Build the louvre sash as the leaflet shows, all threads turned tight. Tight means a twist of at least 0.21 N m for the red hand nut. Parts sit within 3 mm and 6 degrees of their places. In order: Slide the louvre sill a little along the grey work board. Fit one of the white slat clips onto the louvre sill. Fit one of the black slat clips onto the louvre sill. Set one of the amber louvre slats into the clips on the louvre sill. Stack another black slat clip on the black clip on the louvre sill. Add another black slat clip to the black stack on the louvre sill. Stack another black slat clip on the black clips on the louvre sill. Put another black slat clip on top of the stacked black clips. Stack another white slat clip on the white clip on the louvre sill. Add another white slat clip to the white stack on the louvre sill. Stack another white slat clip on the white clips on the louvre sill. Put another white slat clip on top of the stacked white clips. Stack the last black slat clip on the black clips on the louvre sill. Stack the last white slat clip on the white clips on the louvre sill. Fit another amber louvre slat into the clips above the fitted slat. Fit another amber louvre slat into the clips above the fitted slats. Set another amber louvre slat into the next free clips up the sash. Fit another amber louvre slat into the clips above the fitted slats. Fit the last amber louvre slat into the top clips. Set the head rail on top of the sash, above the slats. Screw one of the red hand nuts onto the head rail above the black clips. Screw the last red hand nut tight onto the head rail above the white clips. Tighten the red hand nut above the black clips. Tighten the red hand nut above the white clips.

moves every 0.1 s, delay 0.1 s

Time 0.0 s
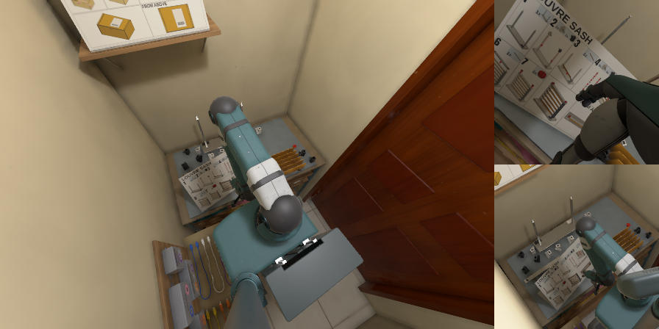C559 R485722337500600500451500587096t515488623i523605624m506606625e481591351

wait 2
Ri501500500
Ri502500500m501500500
Rm502500500
Rm502500500
hold
Ri501500500
hold
Rt500501500i501499500m500499500
R500497508497505501500t500511501i500485501m500488500
R500492520493513503500t500512501i500485501
R502486534489522506500t500515501i500487500m500488500
R503480544487529508500t500513500i500489500m500488500
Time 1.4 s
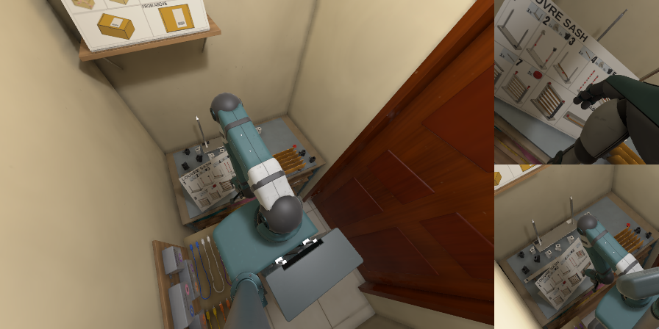C559 R485720342497600494461505592081t515498624i524592625m506596625e487582351

R505474548486533509500t500513500i500490500m500488500
R507468548486534509500t500505500i500495500m500489500
R509464546486535509500t500505500i500496500m500495500
R511462544487535509500t500503500
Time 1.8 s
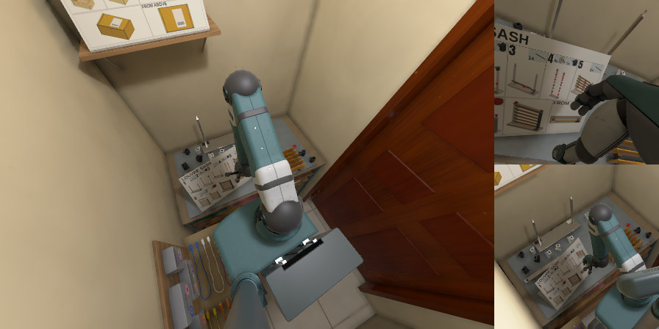C559 R485710359480596481500519598057t515511624i524582625m506584625e497567346

R512460544489535509500t501515499i499492500m500495499
R512458544489536509500t500504500i500497500m500497500
R511456544489536509500t500498500i500501500m500499500
R510454544490536508500
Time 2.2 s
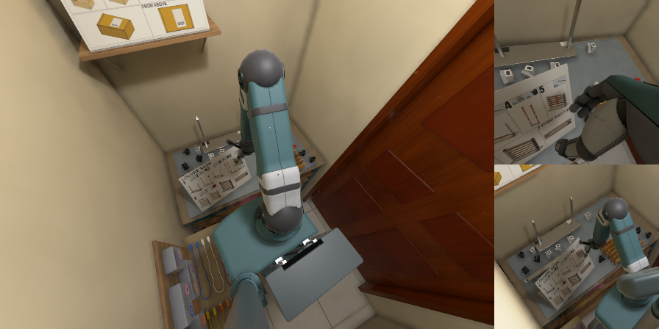C559 R488693377457588481543538582043t516520624i523577625m506579625e507552337

R510456541491534507500
R509459538491531506500
R507467530493525504500
R505476522495518503500
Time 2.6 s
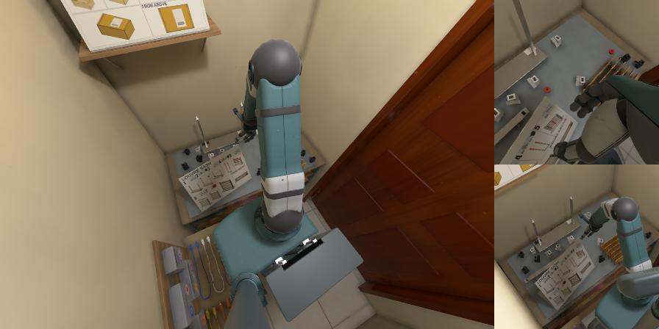C559 R491675395442581495570554547052t515513624i524580625m506580625e512546330

R503486513497510502500
R501494506499504501500
hold
hold
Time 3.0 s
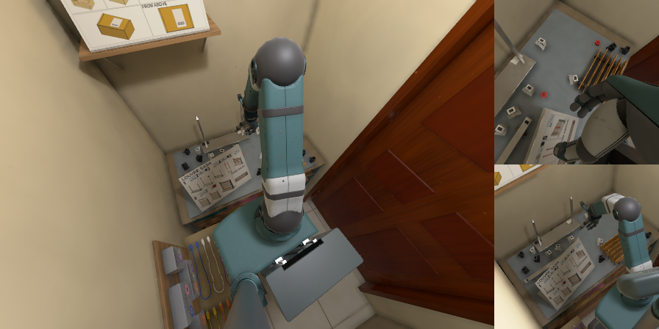C559 R492668401439579501575558532052t515513624i524580625m506580625e513545329

hold
R500500499500500500500
B501500502
R500500500 B508500513
B520501531
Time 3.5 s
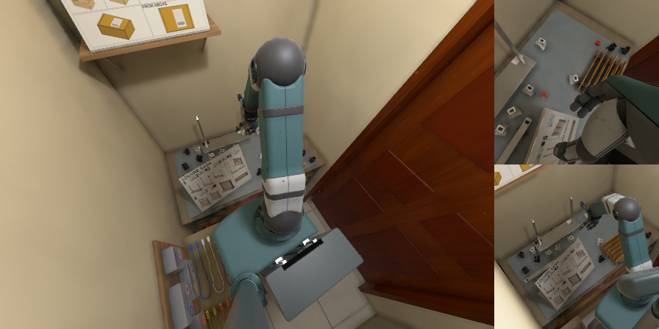C559 R492668401439579502575558532052t515513624i524580625m506580625e513545329

R498501502 B531501548
R496502503 B537502556
B536502555
B528501545
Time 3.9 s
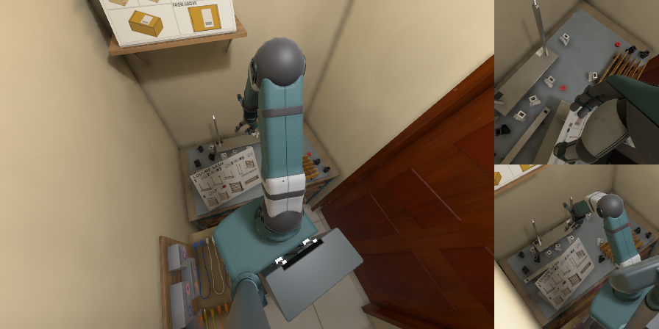C559 R492668401439579501575558532052t515513624i524580625m506580625e516545327

B516500524
B507500501
R503499499 B509500479
B516500459
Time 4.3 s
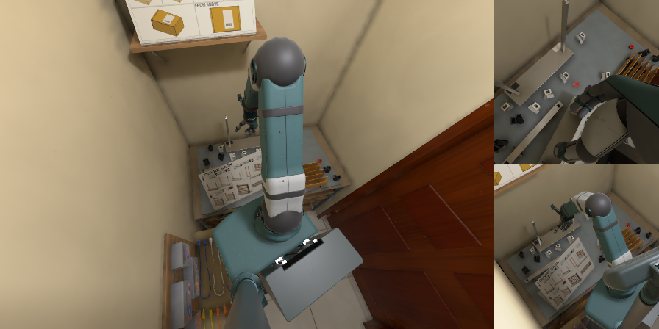C559 R492668401439579502575558532052t515513624i524580625m506580625e513545329

R500501503 B524499445
R499502504 B527499439
B526499442
B520499453
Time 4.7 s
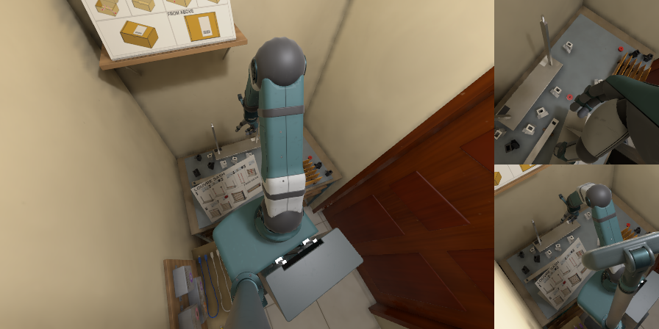C559 R493668401439579502575558532052t515513624i524580625m506580625e514545327

B512500471
hold
R499499498
R499499498
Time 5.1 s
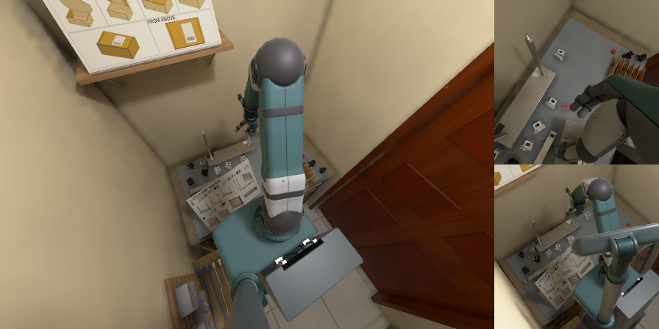C559 R492668401439579501575558532052t515513624i524580625m506580625e514545329

hold
hold
hold
hold
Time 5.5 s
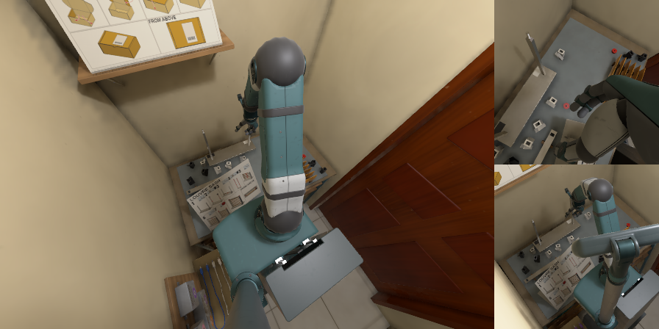C559 R492668401439579502575558532052t515513624i524580625m506580625e513545329

hold
hold
hold
R500501500
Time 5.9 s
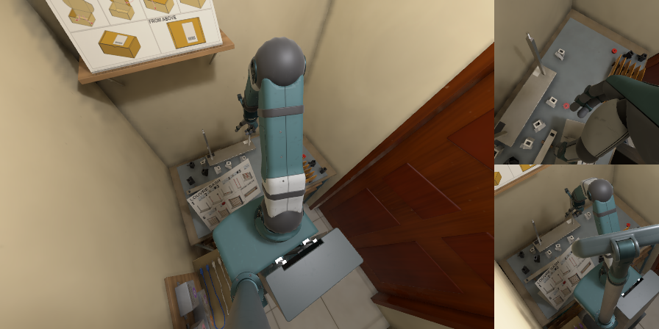C559 R492668401439579502575558532052t515513624i524580625m506580625e513545329

R500504500e500504500
R500510500e500510500
R500515500e500516499
R500520500e500520499
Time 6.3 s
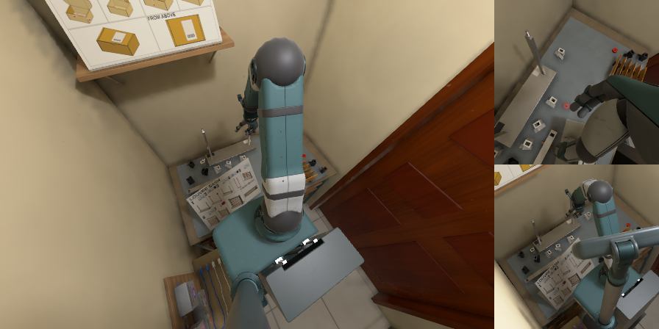C559 R492668401439579502575558532052t515513624i524580625m506580625e513544329

R500524500e500523501
R500528500e499525504
R500526500e500523503
R500521500e500521500
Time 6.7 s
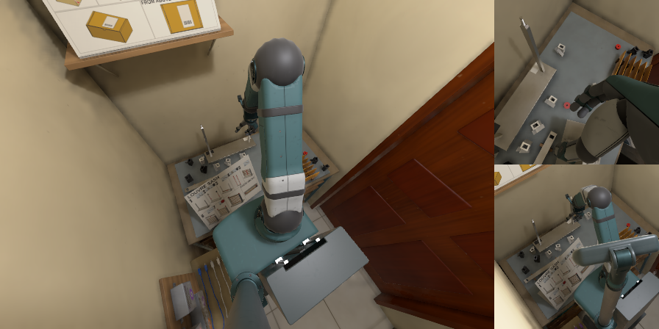C559 R492670401439579502575558532052t515513624i524580625m506580625e513545330

R500519500e500520499
R500521500e500521500
R500521500e500521500
R500521500e500521500
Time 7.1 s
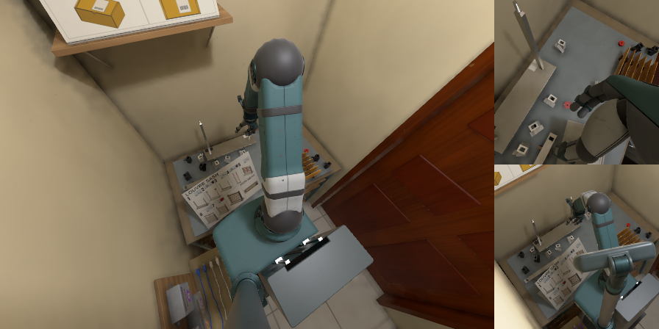C559 R492670401439579502575558532052t515513624i524580625m506580625e513545330

R500520500e500521499
R500521499e500522500
R500520500e500521499
R500521500e500521500
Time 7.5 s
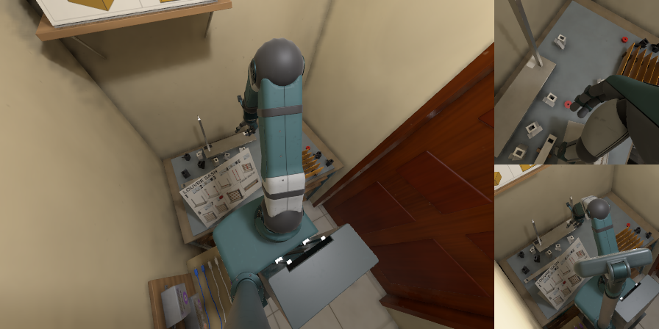C559 R492669401439579502575558532052t515513624i524580625m506580625e513546330

R501521500e500521500
R501521500e500521500
R500520500e500521499
R500522500e500522500
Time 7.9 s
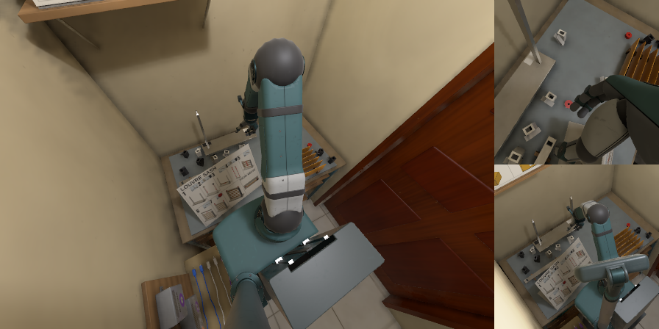C559 R492669401439579502575558532052t515513624i524580625m506580625e513545330

R500523500e500522500
R500522500e500522500
R500520500e500521499
R500517500e500519497
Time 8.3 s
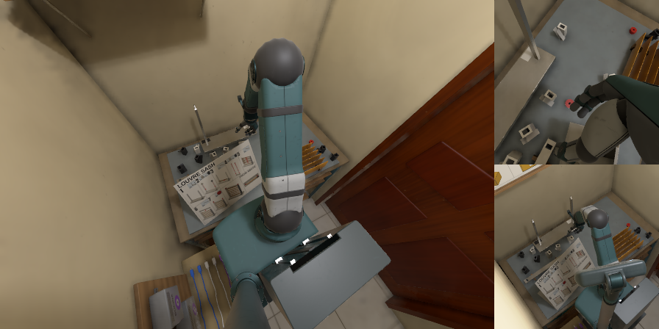C559 R492669401439579502575558532052t515513624i524580625m506580625e513545330

R500512500e501516496
R500506500
hold
hold
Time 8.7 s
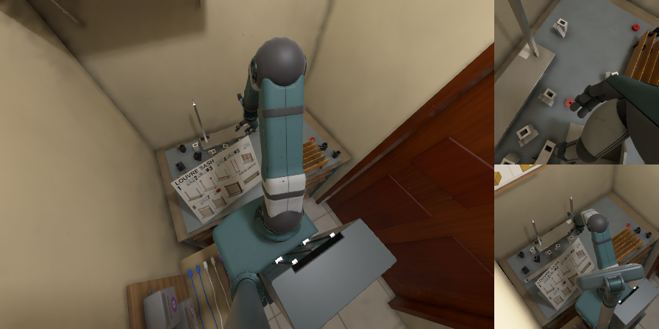C559 R492667401439579502575558532052t515513624i524580625m506580625e513545329

hold
hold
R499501501500499500500t500499500i500501500m500502500
R496507507501492499500t500487500i500513500m500513500
R491515515503483497500t500476499i500525499m500525500
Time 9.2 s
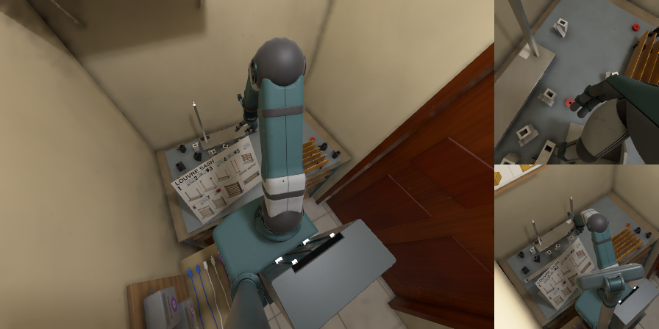C559 R492668401439579501575558532052t515513624i524580625m506580625e513545329

R486522524505475495500t500478499i500523499m500523500
R483527528506469494500t500486498
R481529530507466493500t500495499
R479530530507465492500
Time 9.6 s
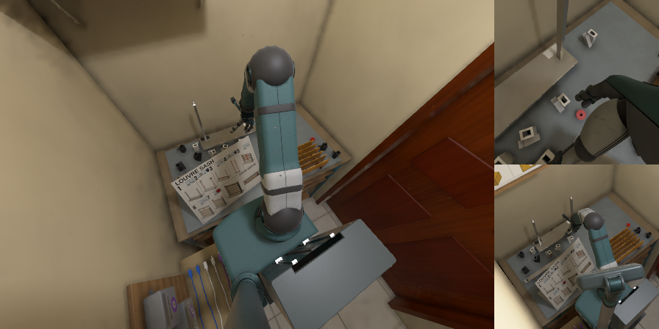C559 R487676409446583487564551558096t515490624i524605624m506605626e511553338

R478530531508465492500
R479530530508465491500
R479529529508465491500
R478529529508466491500
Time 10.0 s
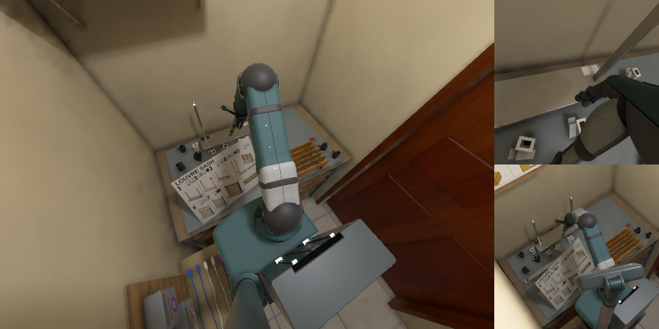C559 R479689421467590473532538587096t515488623i524604625m506606625e505567349

R478530528509466490500
R478530527509466490500
R479528526509467490500
R480526524509470490500
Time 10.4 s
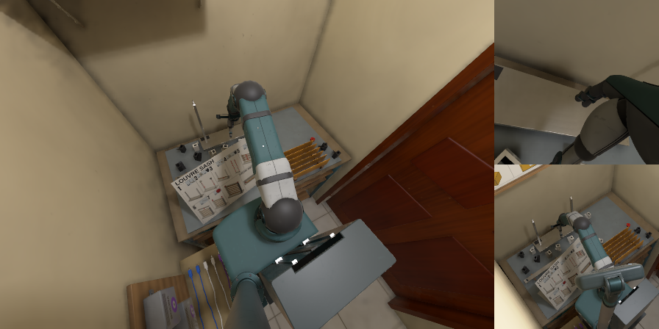C559 R472701433494596474490526596096t515488623i524604625m506606625e500584356

R484522519507476492500
R489516513505483494500
R494508507503491497500
hold
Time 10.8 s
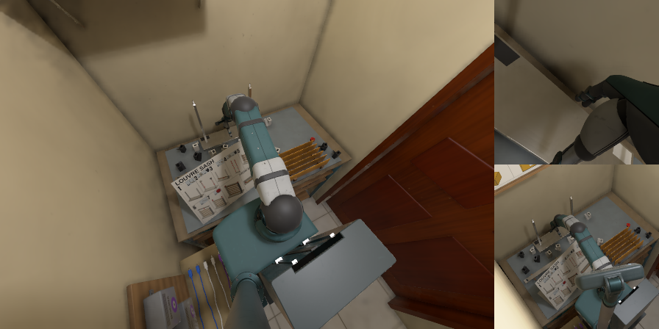C559 R466710441513598484460520589096t515488623i524604625m506606625e496598359

hold
hold
R497506503
R495513506501500500500
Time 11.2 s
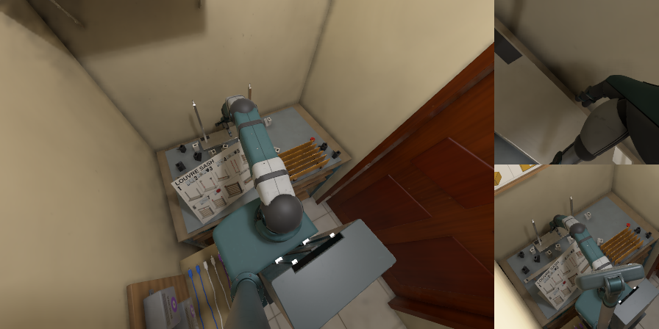C559 R465711442515598485458519588096t515488623i524604625m506606625e495599359

R496518505
R499516503
R502511498
R503507494
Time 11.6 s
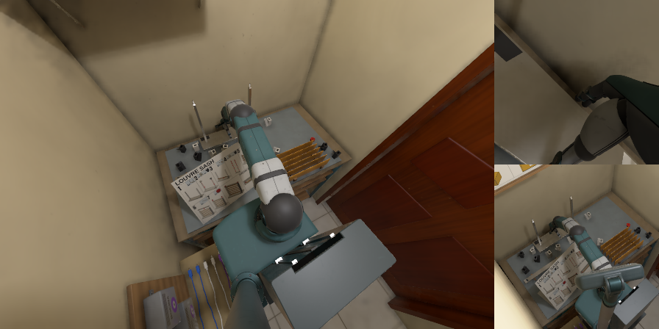C559 R464717444514598486457519588096t515488623i524604625m506606625e495607360

R504503491
R505501490
R505501489
R505501488
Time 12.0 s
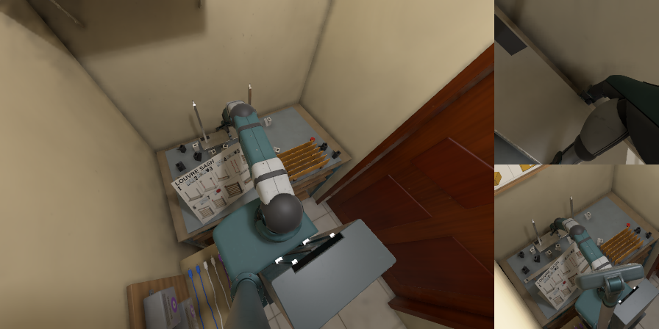C559 R465718441514598487457518589096t515488623i524609623m506608625e495604360

R505501489i500494503
Ri500491504m500494501
Ri500488505m500492502
Ri500486505m500490502
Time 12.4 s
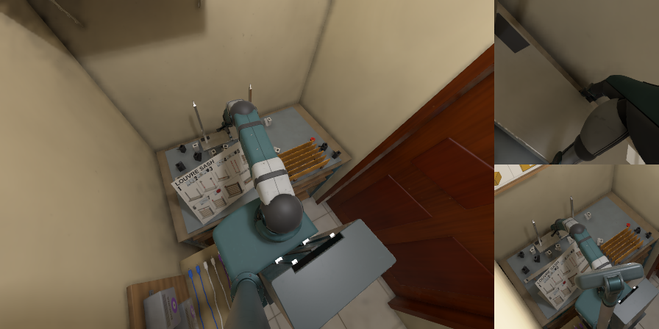C559 R467718439514598487458518589096t515488623i524614621m506612624e496602359

Ri500485505m500490502
Ri500485505m500490502
Ri499486505m500490502
Ri499486505m500490502
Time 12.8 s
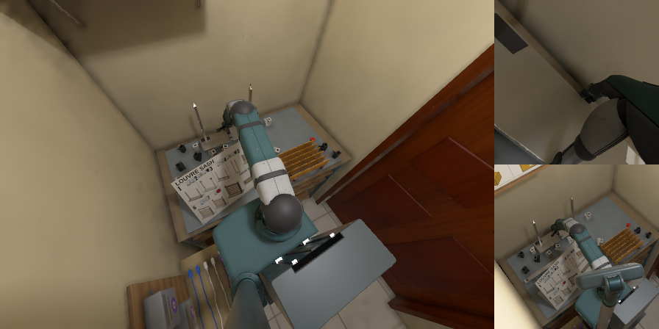C559 R467718439514598487458518589096t515488623i524609623m507609625e496602359

Rm500490501
Ri499486504
Ri499487504
hold
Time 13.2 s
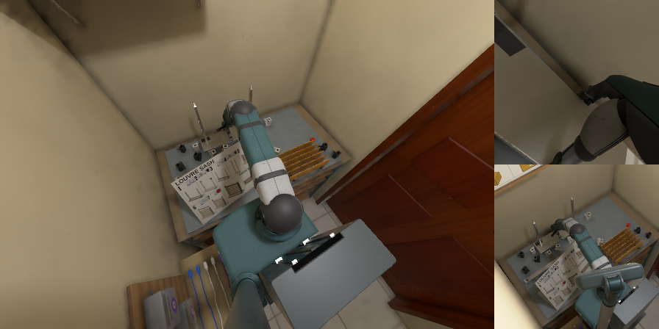C559 R466718439514598487458518589096t515488623i524606624m507605626e496602359

R502502495m500496500
hold
Ri500491502m500498500
Ri500492502
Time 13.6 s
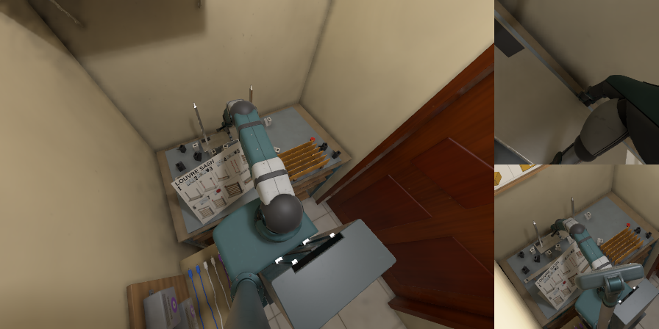C559 R466718439514598487458518589096t515488623i524603625m507603625e495602359

Ri500493502m500500501
Ri500495501m500501500
Ri500496501m500504500
Ri500497501
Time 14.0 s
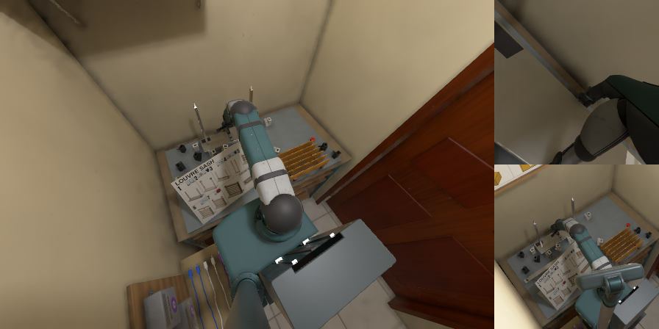C559 R466718439514598487458518589096t515488623i524601626m507603626e495602360

Ri500498501
Ri500499500
Ri500500499
R501495498i500501500
R501482498i500502499
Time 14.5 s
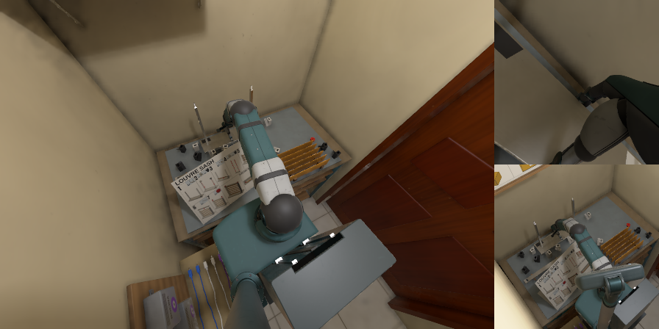C559 R467718439514598487458518589096t515488623i524601626m507606626e495602360

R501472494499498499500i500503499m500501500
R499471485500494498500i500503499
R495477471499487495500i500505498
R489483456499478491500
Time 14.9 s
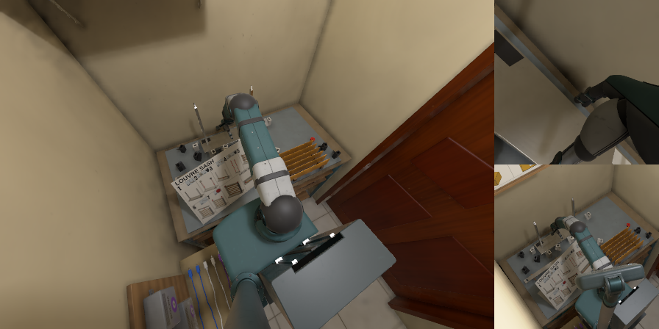C559 R467709436516598487455519587096t515488623i523601626m507606626e495592358

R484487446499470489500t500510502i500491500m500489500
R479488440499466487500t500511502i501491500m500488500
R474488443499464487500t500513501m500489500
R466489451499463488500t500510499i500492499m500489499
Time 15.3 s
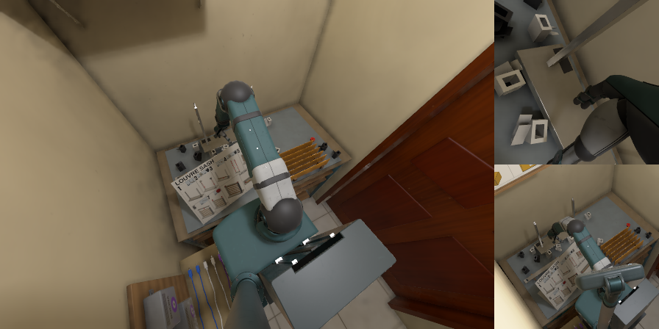C559 R462703416533594497429528564086t515495625i523594626m507598626e490577350

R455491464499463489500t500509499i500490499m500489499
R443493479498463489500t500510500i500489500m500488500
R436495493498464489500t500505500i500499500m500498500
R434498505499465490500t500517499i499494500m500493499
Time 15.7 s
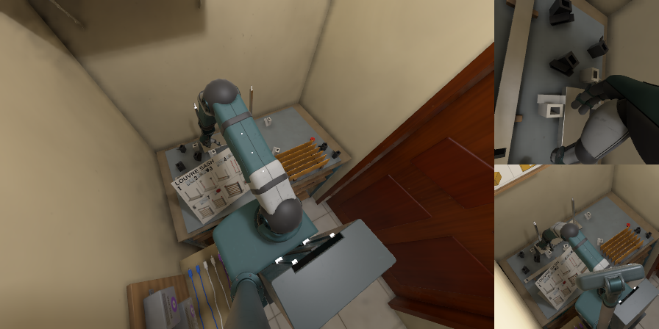C559 R445698402545588517411541521062t515507624i524584625m507585625e480573342

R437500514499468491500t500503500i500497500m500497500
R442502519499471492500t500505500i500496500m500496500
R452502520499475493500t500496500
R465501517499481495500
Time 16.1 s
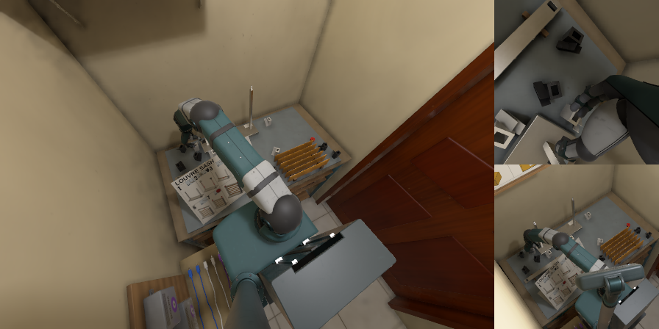C559 R420698407544582536418553479049t515516624i524580625m507580625e468591341

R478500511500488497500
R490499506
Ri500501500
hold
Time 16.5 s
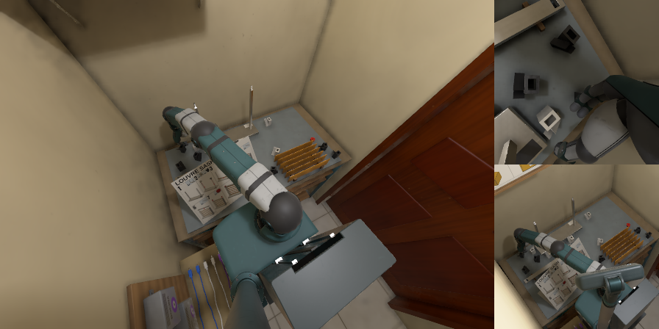C559 R409699411541580543427557463051t515514624i524579625m507580625e464608342

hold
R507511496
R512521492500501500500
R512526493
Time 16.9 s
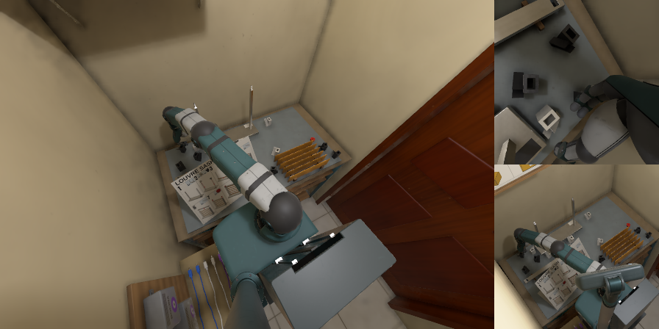C559 R410700411540580544427557463051t515514624i524580625m507580625e464607342

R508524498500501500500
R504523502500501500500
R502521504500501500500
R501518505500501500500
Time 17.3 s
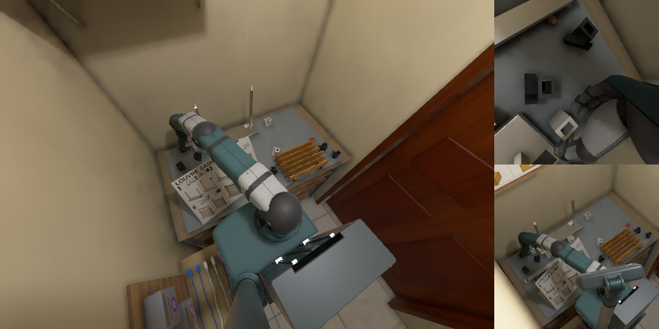C559 R414711410541580543426557464051t515514624i524580625m507580625e465613343

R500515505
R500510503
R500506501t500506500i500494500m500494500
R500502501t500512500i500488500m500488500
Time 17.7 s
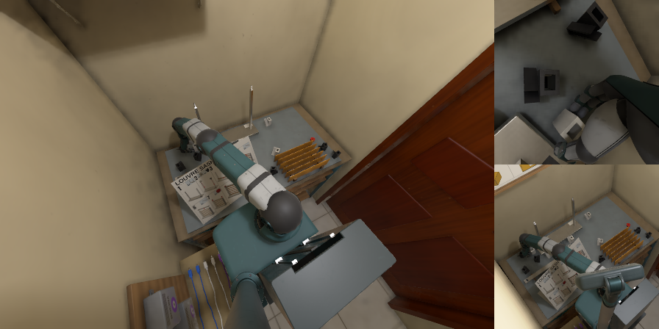C559 R414716411542580542426557465051t515514624i524580625m507580625e465619343

R500502501t500512500i500488500m500488500
Rt499500500i500496500m500497500
Rt500502499i500500499m500500499
Rt501508498i500499499m500499499
